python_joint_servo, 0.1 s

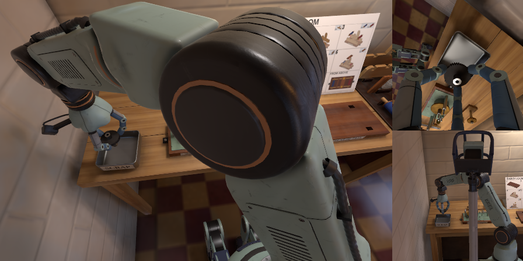R joints -50 25 79 -9 69 53, 356 414 135, 0 0 -100, 100 -1 0, 46, tips 0 -32 146, 26 15 146, -27 15 146. Torso joints 158. Base. Camera 52 201 575, 55 -8 -83, -14 -99 0
arm.servo_j([-0.872, 0.442, 1.373, -0.158, 1.201, 0.931])
arm.gripper.move(0.046)
arm.move_thumb(0.000, -0.032, 0.146)
arm.move_index(0.026, 0.015, 0.146)
arm.move_middle(-0.027, 0.015, 0.146)
torso.move(0.158)
base.move(0.000, 0.000, 0.000)

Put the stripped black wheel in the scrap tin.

arm.servo_j([-0.869, 0.461, 1.397, -0.157, 1.151, 0.934])
arm.gripper.move(0.031)
arm.move_thumb(0.000, -0.022, 0.143)
arm.move_index(0.013, 0.008, 0.141)
arm.move_middle(-0.015, 0.006, 0.141)
